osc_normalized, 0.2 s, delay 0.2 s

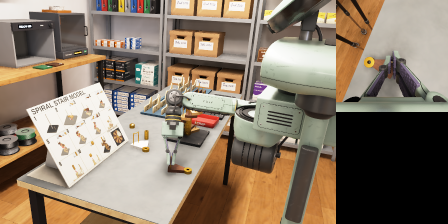R 550 -138 47, -22 45 -87, 90 43 0, 3. Base. Camera 112 755 604, 43 -84 -34, -88 -47 4

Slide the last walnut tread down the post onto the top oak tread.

[-0.003, -0.027, 0.080, 0.000, -0.004, -0.140, 1.00, 0.000, 0.000, 0.000]
